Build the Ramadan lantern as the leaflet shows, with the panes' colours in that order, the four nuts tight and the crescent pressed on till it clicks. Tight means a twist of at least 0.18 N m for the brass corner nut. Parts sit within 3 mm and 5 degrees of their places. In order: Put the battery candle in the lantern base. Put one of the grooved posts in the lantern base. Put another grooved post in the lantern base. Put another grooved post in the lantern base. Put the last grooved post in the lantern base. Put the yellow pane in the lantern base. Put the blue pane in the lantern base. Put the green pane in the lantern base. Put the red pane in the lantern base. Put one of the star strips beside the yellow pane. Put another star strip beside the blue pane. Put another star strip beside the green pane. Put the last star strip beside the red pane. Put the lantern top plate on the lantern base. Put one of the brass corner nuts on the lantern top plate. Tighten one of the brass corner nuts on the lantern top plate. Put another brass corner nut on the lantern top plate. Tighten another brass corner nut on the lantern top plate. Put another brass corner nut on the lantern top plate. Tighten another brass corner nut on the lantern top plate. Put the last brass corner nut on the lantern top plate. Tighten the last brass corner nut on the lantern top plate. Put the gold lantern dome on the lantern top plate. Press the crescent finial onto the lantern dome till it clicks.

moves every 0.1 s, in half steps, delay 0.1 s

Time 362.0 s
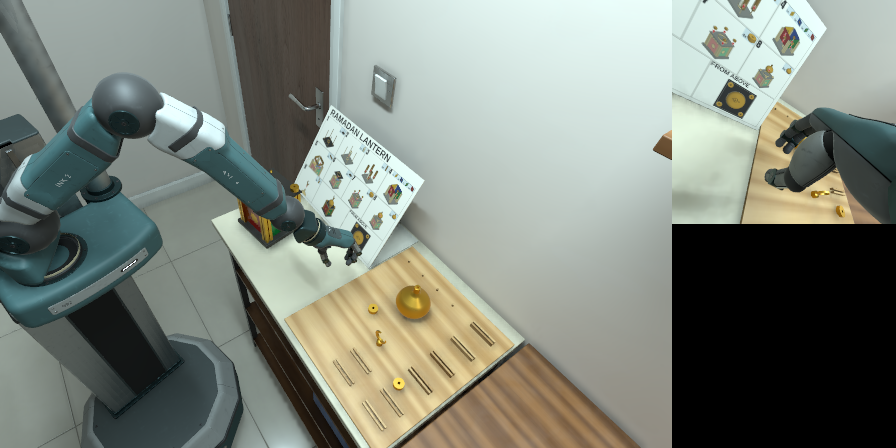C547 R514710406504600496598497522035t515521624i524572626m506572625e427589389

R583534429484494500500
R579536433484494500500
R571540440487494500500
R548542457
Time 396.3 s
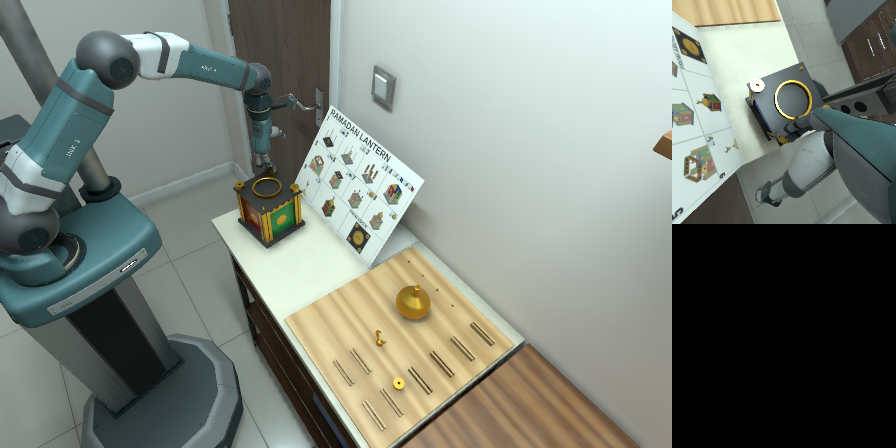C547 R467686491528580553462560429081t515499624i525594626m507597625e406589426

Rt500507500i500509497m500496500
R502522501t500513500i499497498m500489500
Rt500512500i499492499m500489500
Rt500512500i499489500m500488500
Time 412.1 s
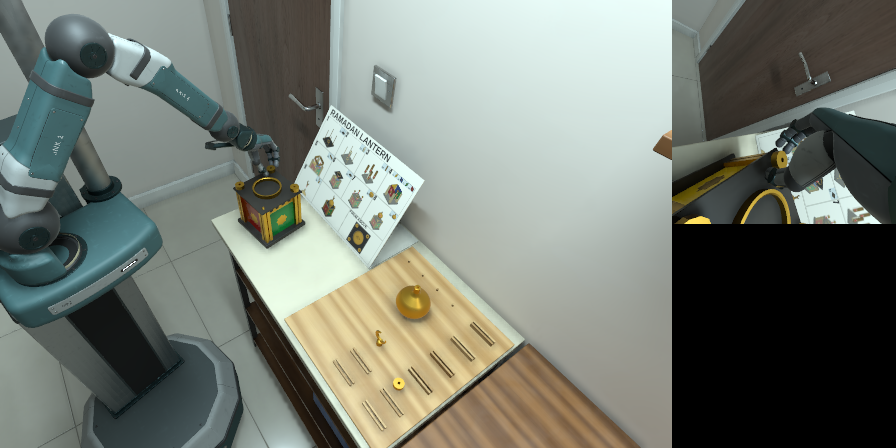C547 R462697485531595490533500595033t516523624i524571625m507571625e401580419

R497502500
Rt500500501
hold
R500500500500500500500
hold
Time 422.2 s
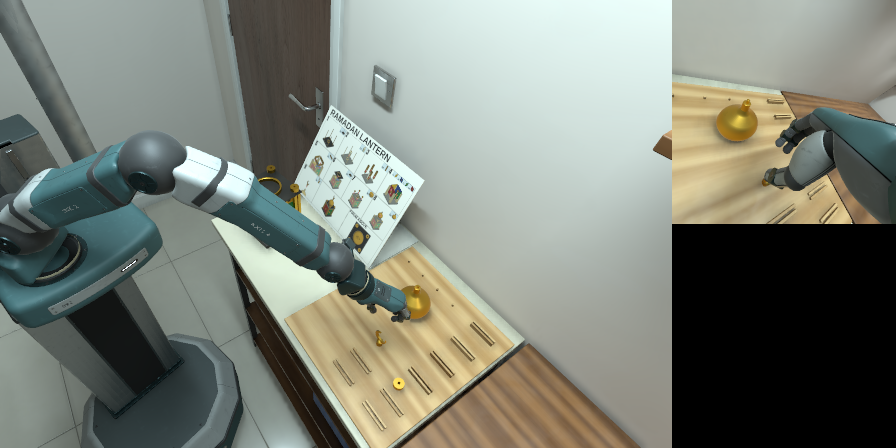C547 R539709370504599514596500473035t515522625i524572626m506572625e438604372

hold
R498500496500500500500
hold
hold
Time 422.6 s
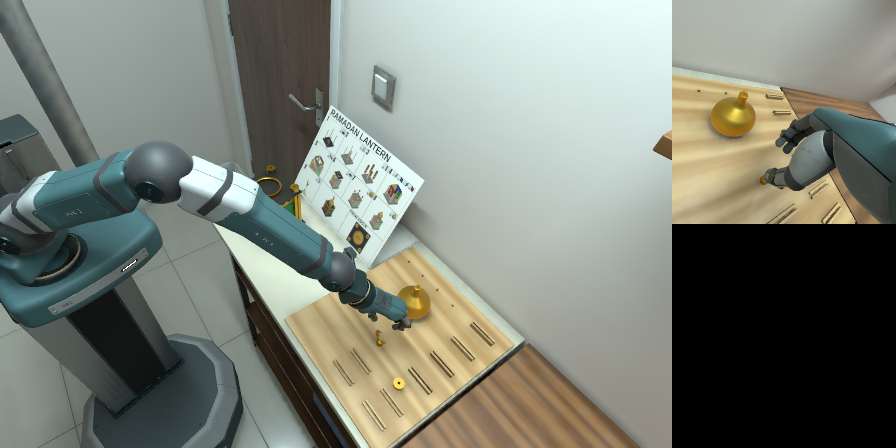C547 R539713368504599513596500473035t515522625i524572626m506572625e439607371

B501500499
B510500491
B524500476
B536499464
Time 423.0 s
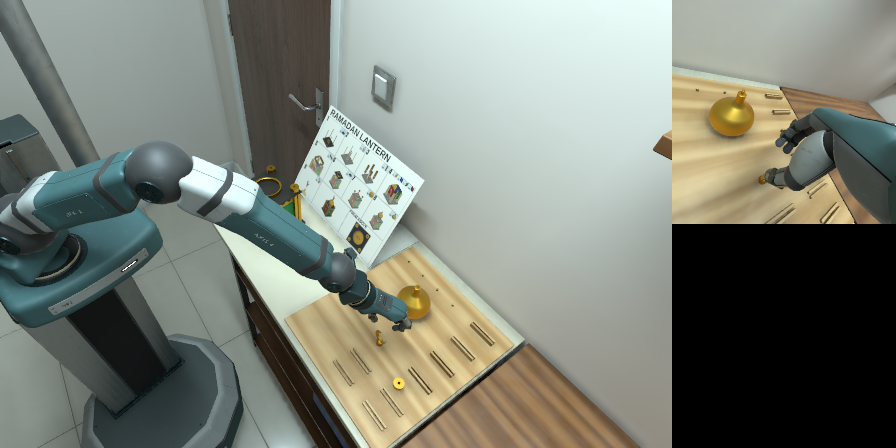C547 R540713366504599513596500472035t515522625i524572626m506572625e440607370

R504504493 B537499461
B527499472
hold
R496496507
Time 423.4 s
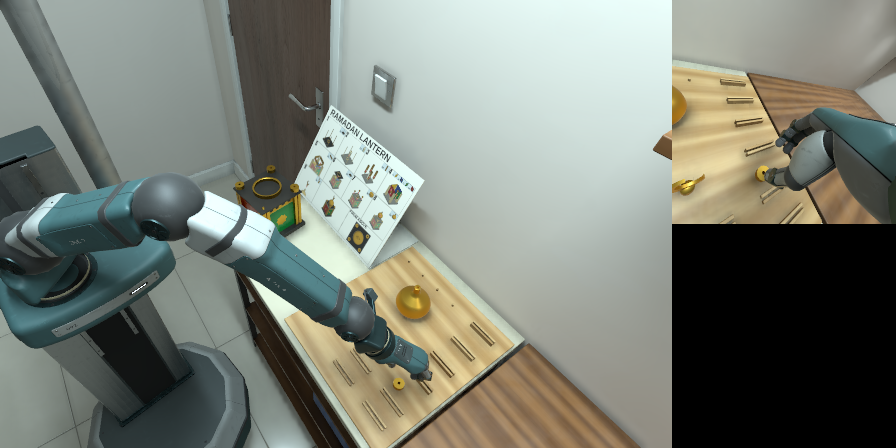C547 R547713338505599513593501463035t515522625i524572626m506572625e447607352

R499498504
hold
hold
hold
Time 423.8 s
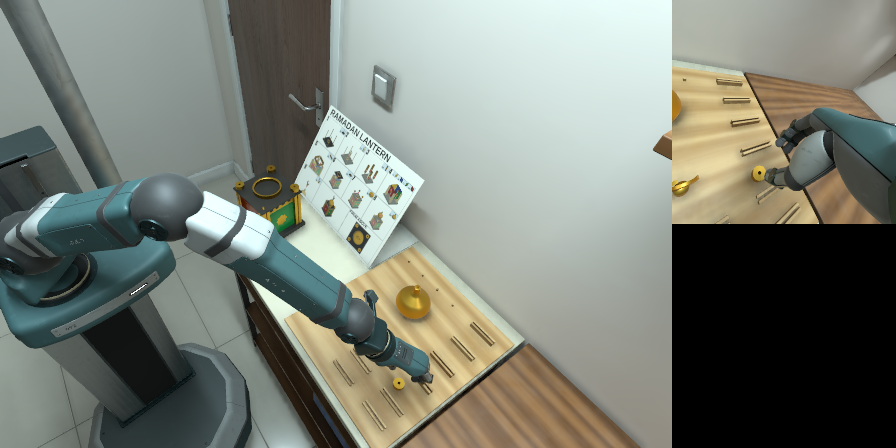C547 R547713338505599513593500463035t515522625i524572626m506572625e448607352

hold
R499516502
R499536502
R499556502
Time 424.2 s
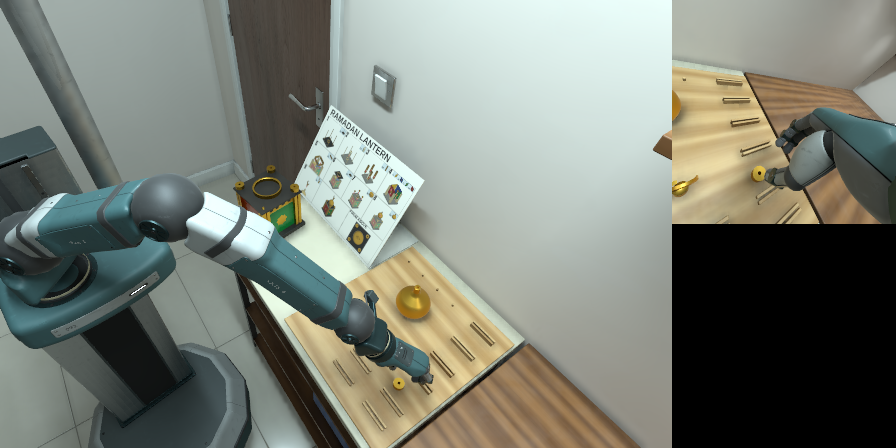C547 R547714338505599513593500463035t515522625i524572626m506572625e448607352

R499564502
R499562502
R499550502
R500536500
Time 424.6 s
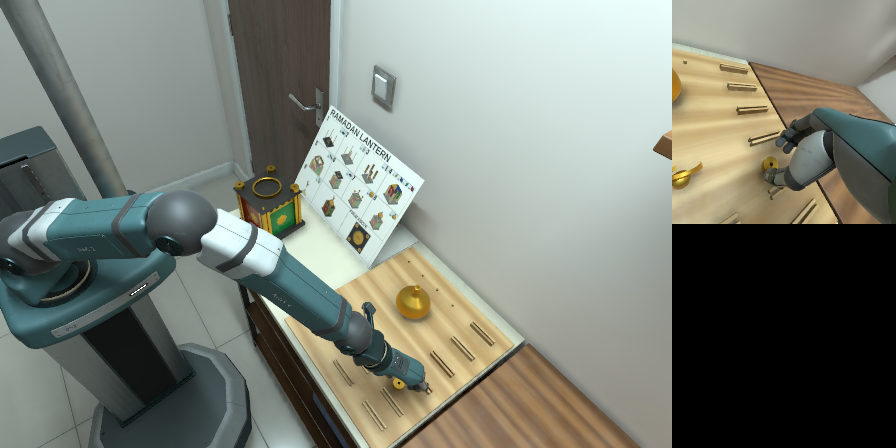C547 R547726339505599513593501463035t515522625i524572626m506572625e451615351

R498528499
R498516499
hold
hold
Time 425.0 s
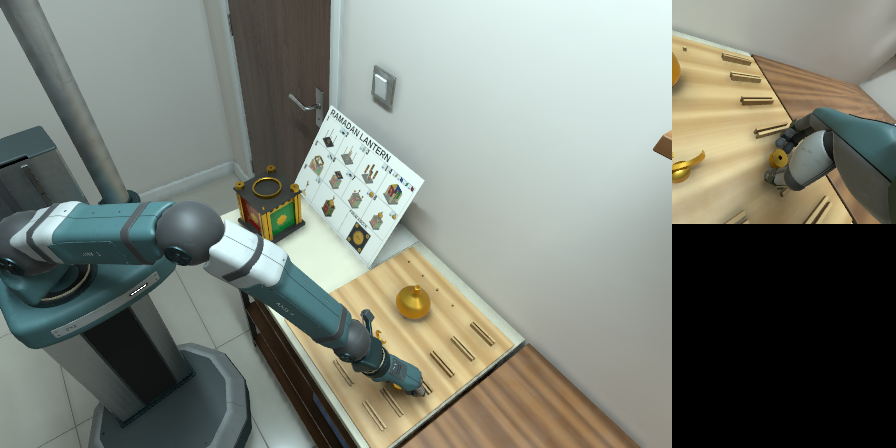C547 R547732339505599513593500463035t515522625i524572626m507571625e453619351

Rt500507500i500494500m500495501
Rm500495501
Rt500507500i500494500m500495500
Rt500506500i500494500m500494500
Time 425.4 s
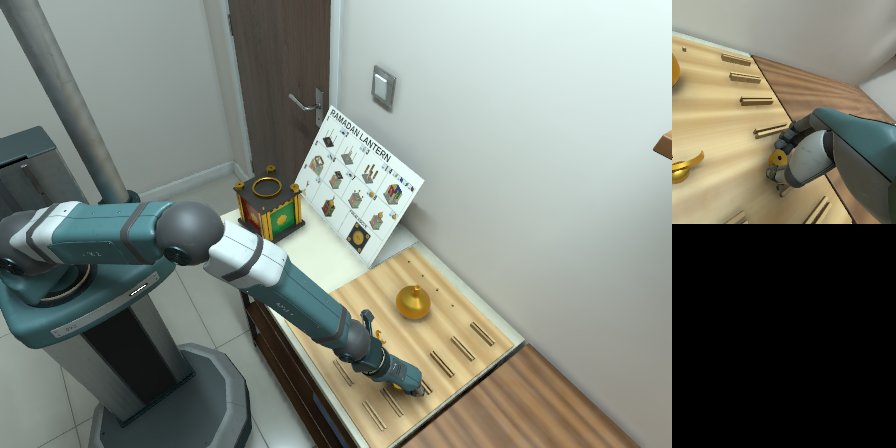C547 R547731339505599513593500463025t515527625i524567626m507568626e453619351

Rt500505500i500494500m500494500
Rt500500499i500499500m500494500
Rt500506498i499496499m500498499
Rt501514496i499493498m499496498
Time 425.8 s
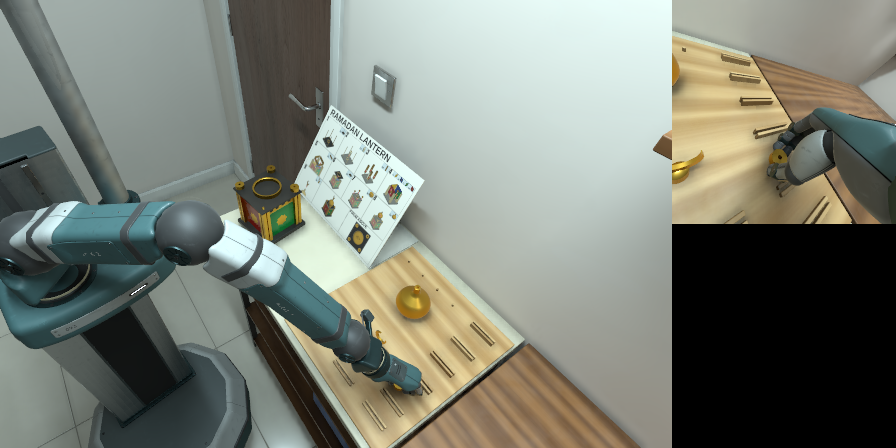C547 R547731339505599513593500463020t515528625i524563626m507564626e453619351

Rt502521494i498490497m499493497
Rt502522493i498490496m499491496
R499492502i498489496
R499476502t502520493
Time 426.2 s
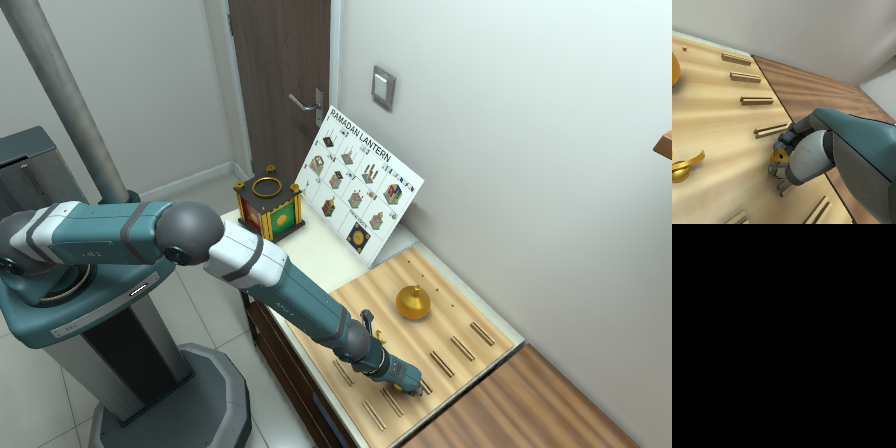C547 R547732339505599513593500463017t515532624i524563625m506564625e453619351

R499454504
R494434513500498500500
R484430534500494500500t502517495i498491497m500492497
R471440565500490500500t502515496i498492498m500493498
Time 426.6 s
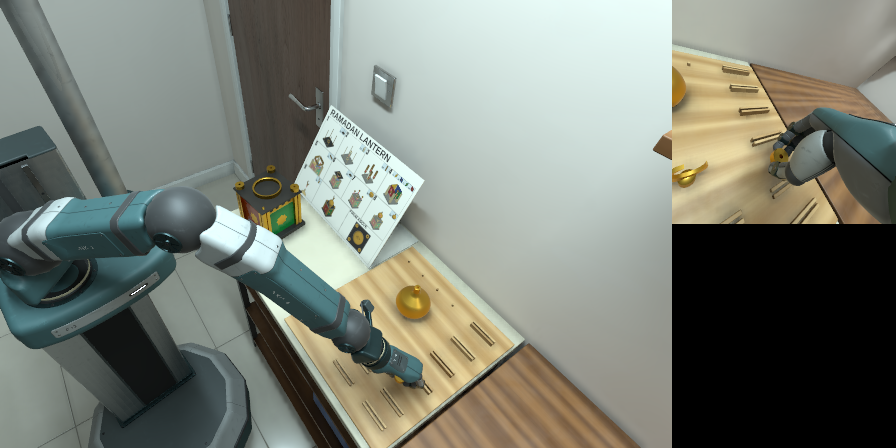C547 R546722340505599513593500464016t515532624i524562625m506564625e451613352

R458458588500486500500t502514496
R455470598500484500500t502516495m500492497
R454476603500482503500t502518494i498490497m500491496
R454478605500482503500t502520493i498489496m500490496
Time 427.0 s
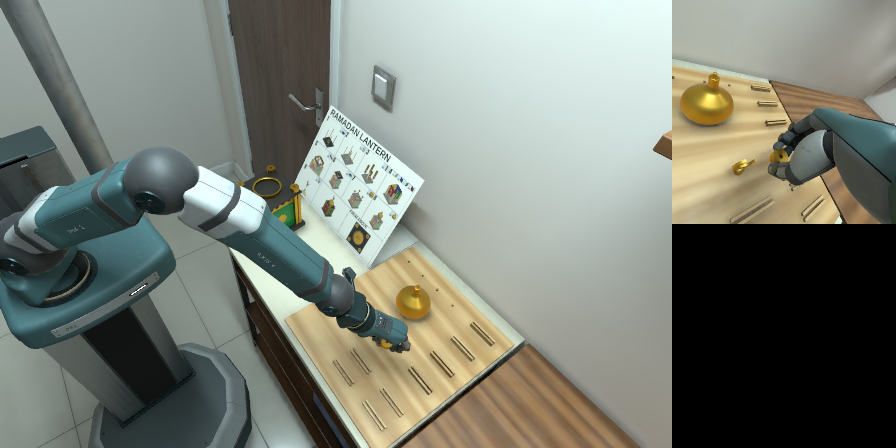C547 R537713358504599513596499474017t515532624i524563626m506564625e445600359

R452478604502482501500
R451478606500482500500m500491496
R451478606500482500500
R449478604502480501500
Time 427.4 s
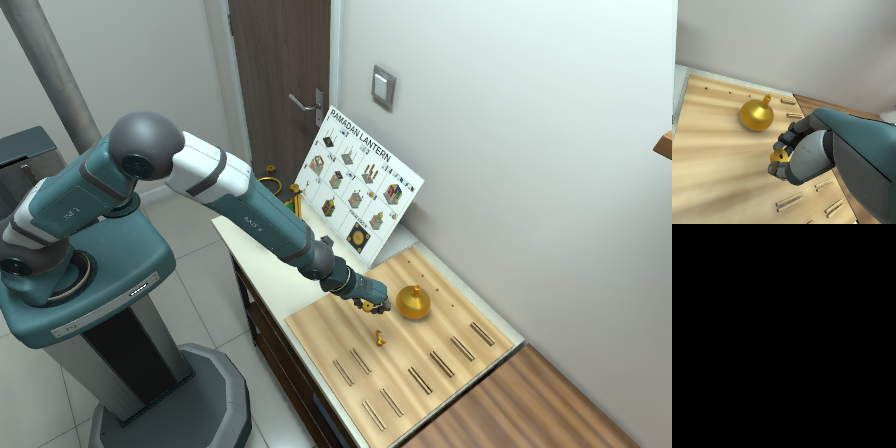C547 R528709378502599513599499486016t515532624i524562625m506564625e440592368

R445476603502480501500
R441476599502480501500
R436476595502480501500
R432476591500480500500
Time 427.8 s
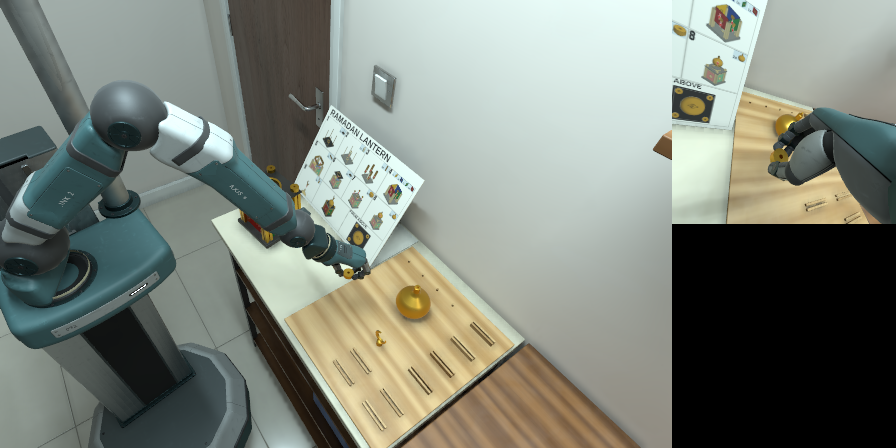C547 R516704398500599514600500500016t515532624i524562625m506564625e433585376

R426474589500480500500
R423474586500480503500
R418474583500480503500
R415476577502480501500
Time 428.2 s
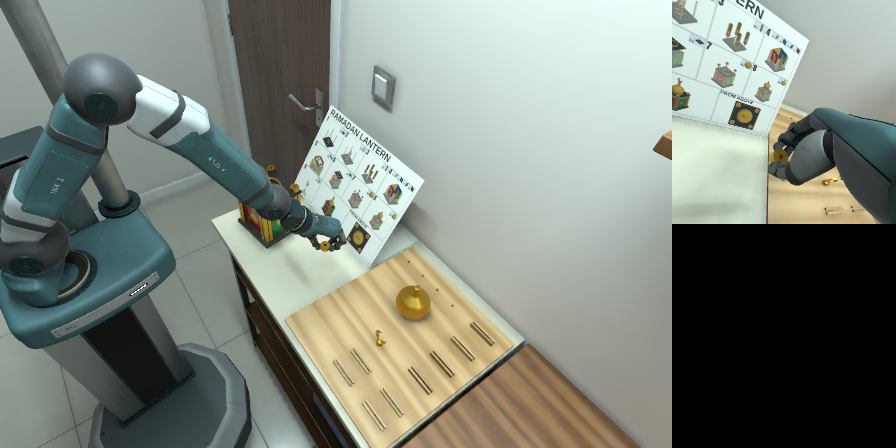C547 R501699415498599513599500514016t515532624i524562625m506564625e424579382

R412474574500478500500
R409474572500478500500
R407474571502478501500
R407474571500478503500
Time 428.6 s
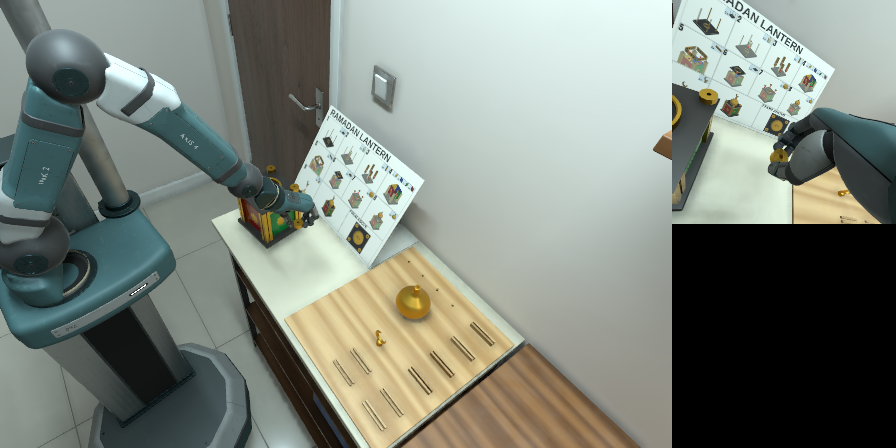C547 R484694429497599513596499529016t515532624i524562625m506564625e413572386

R409474569500476503500
R410478568500476500500
R426494555500480500500t501519493
R453516536502488501500
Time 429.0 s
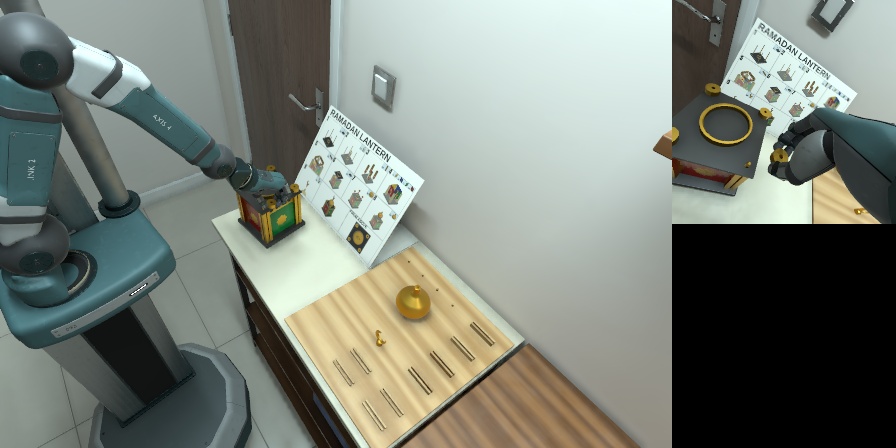C547 R466689442495599512590499544016t515532624i524562625m506564625e403568387

R477524520
R492516509t501517495i499491497m500492497
R496504505500498500500t501514496i499492498m501494498
hold
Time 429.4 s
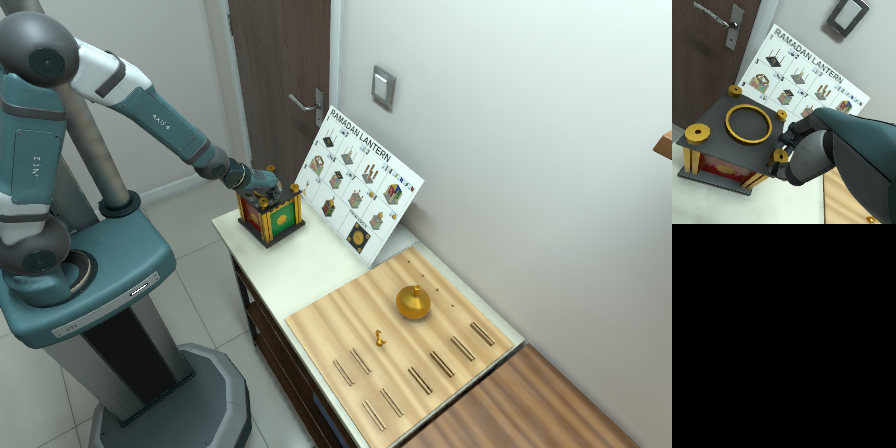C547 R462693445493599512588500547017t514531624i524562625m506564625e402569390

hold
R499508502
R495516503503500500500
R496520502
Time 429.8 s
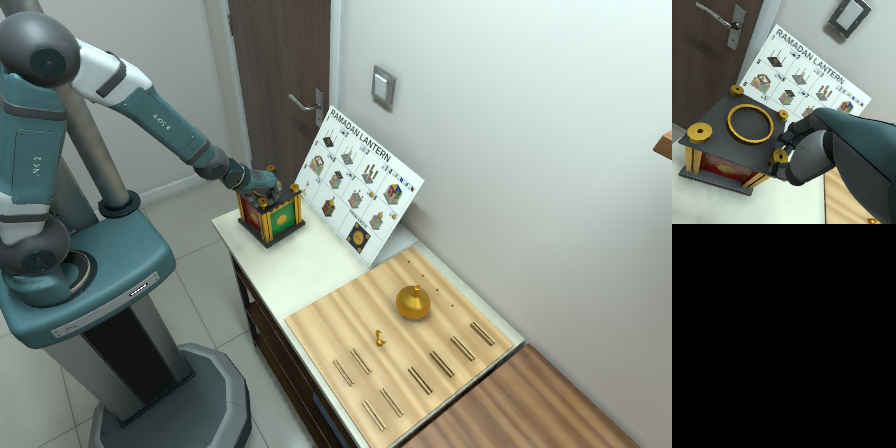C547 R461694445494599512588500548017t514531624i524562626m507564625e403569391

R497518500
hold
Rt502516495i498491497m499493497
Rt502518494i498490496m499492497
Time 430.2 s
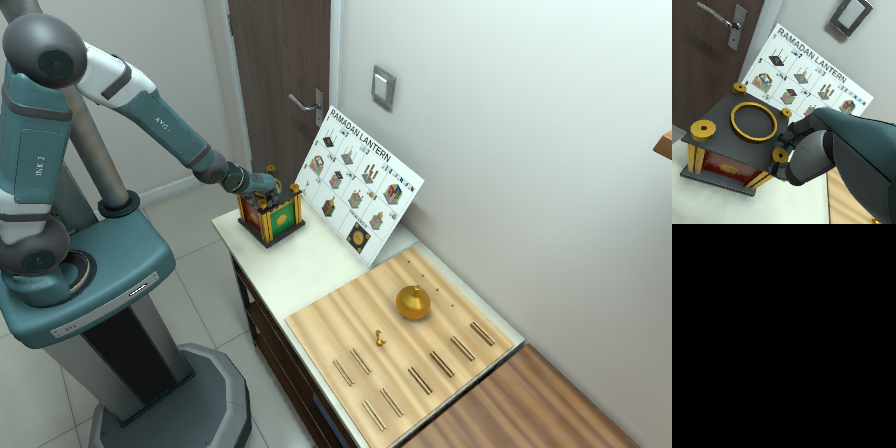C547 R461696446494599513588499548017t514531624i525562626m507564625e404570392

Rt502520493i497489496m499491497
hold
R500498497
R501490498
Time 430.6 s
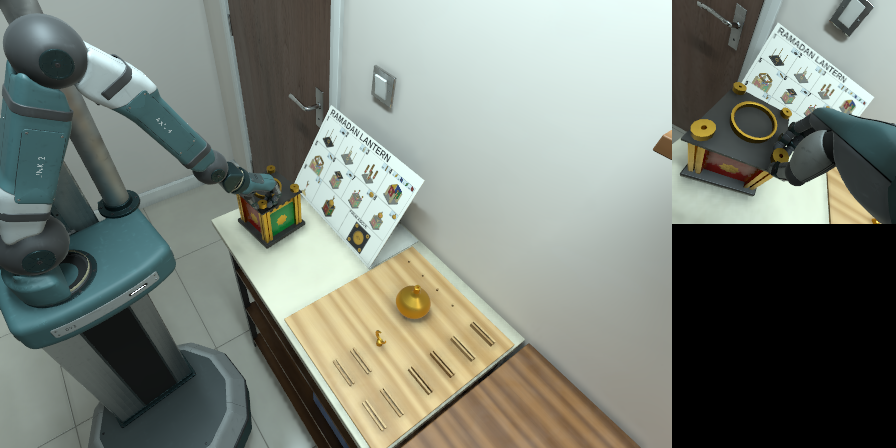C547 R461696446494599513588499548016t514532624i524562625m505564625e404570392

R500480500t502516495i499491497m501492497
R500478500500500500500t502513496i499492498m501493498
hold
Rt502514496
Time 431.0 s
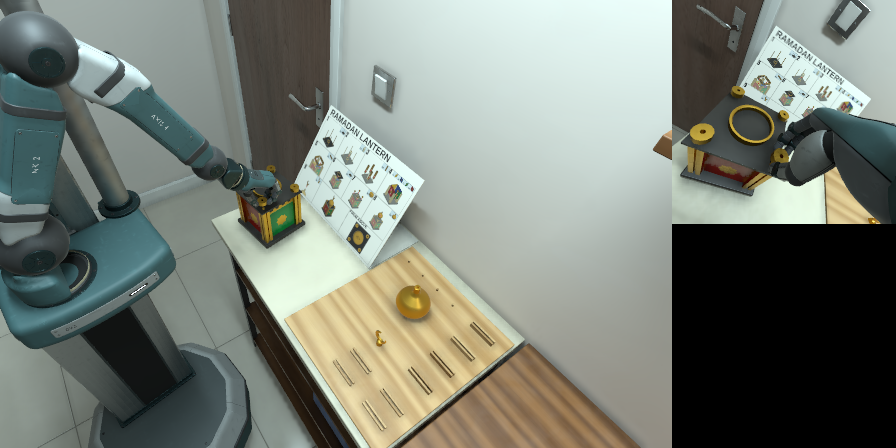C547 R461693445494599513588499548017t514532624i525562625m506564625e402569390

Rm500493497
hold
hold
R498502499506506500500
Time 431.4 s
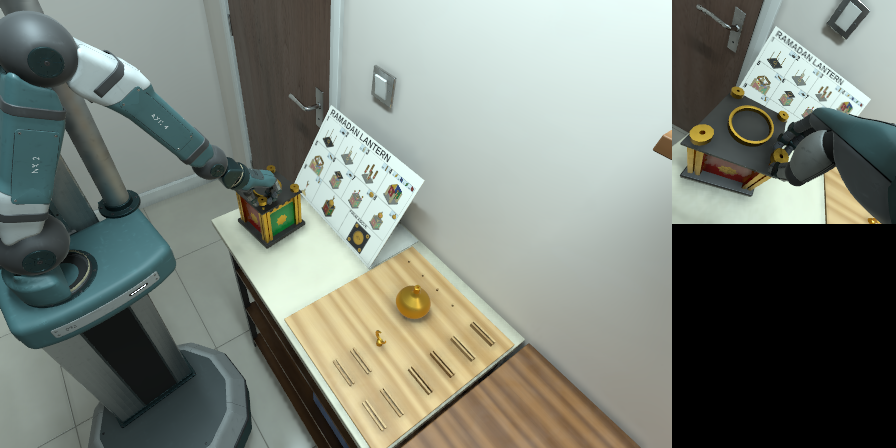C547 R461693446494599513588499548017t514531624i524562626m506564625e402569390

R498506499510510501500
R500512497510510501500
R500514497507508501500
R500516497
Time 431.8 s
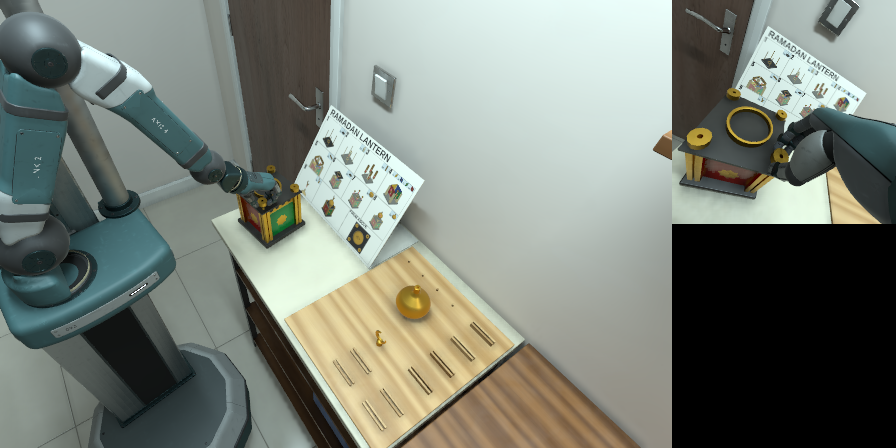C547 R461694446495598519591497542017t514531624i524562626m506564625e403569391

R500516500
hold
Rt503515496m500492497
R499502502t504517495i498491497
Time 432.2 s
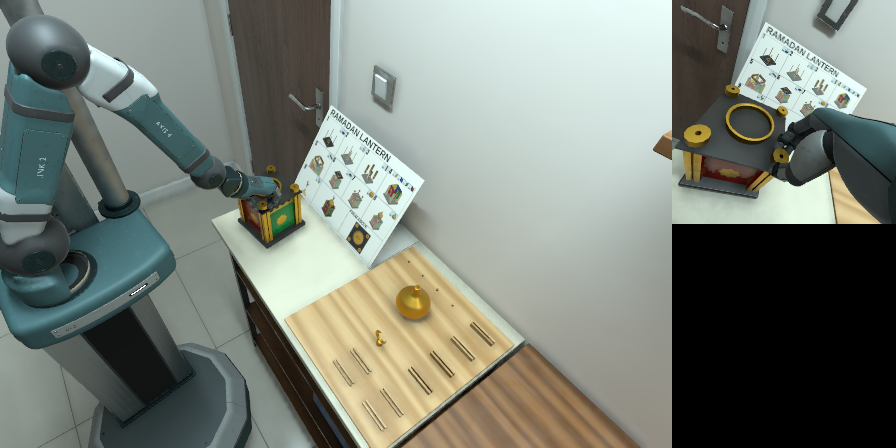C547 R461696445495598520591497541017t514531624i524561626m506564625e405570392

Rt504519494i497490497m500491497
R499502502498496499500t504520493i497490496
R499502504484480494500
R499502507469460489500
R495502509463446481500
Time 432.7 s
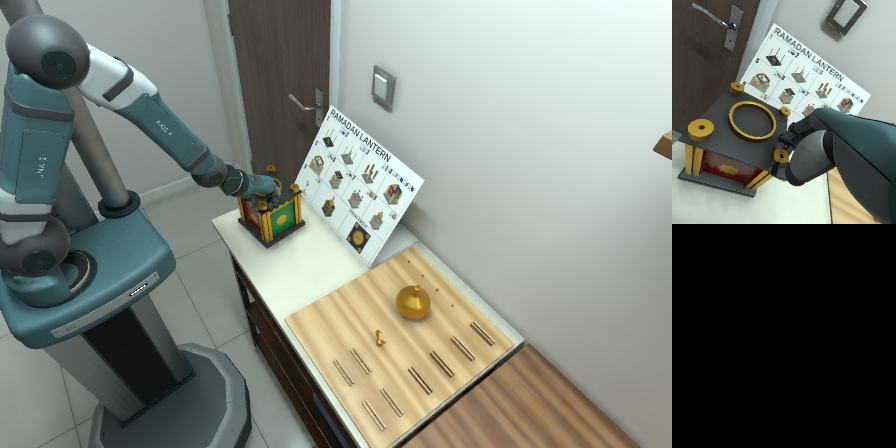C547 R461697445496599513587497549017t515531624i523562625m506564625e405570392

R493502508466440476500
R492502506473448476500
R495502503483464483500
R499502502495490496500t499519494i499490497
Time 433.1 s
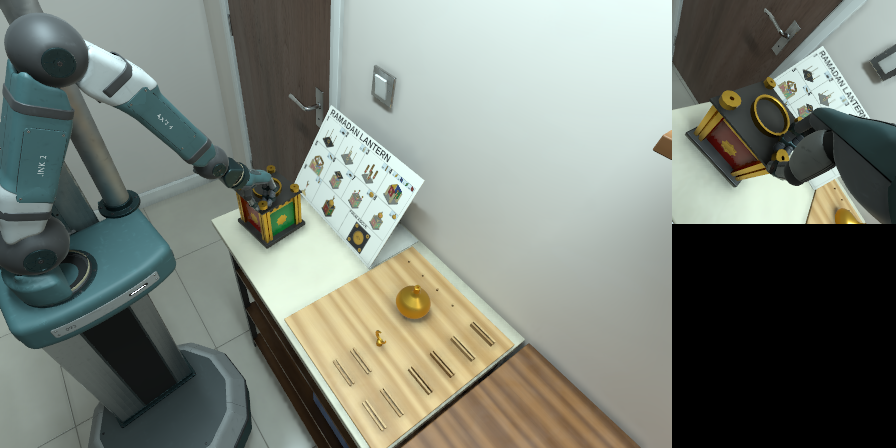C547 R461697446510599492563500578016t518532624i523561625m507563625e404570393

R500502500506514508500
R504500498518536519500
R505500497524550524500t497519494m500491496
R505502494532556525500
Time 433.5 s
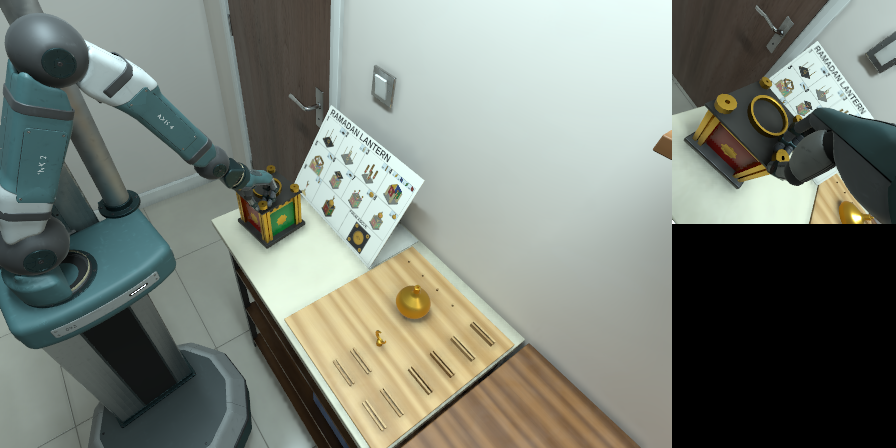C547 R461697446503600498573500569016t517531624i523561625m507564625e404570393

R505502491533556523500
R504502490534554519500
R502502489535550514500
R501504490531540511500
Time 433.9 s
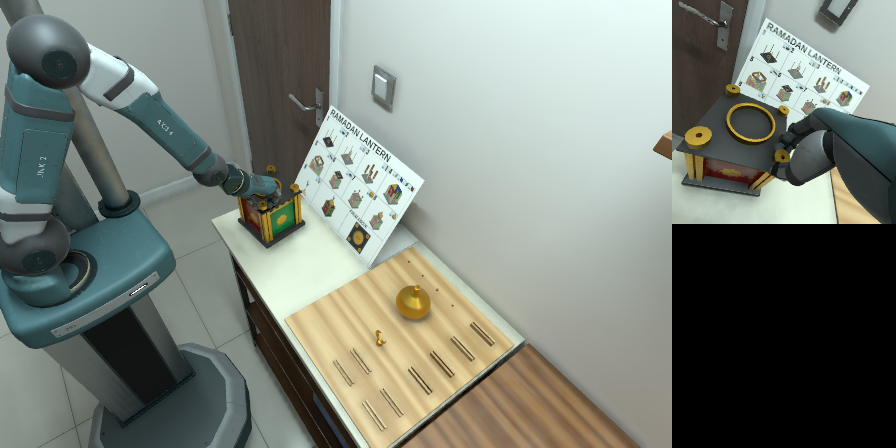C547 R461697446492597522593500536016t514531624i523560625m507564625e405570392

R499504492523528507500
hold
R500502494504506501500t502520493i499492497
hold
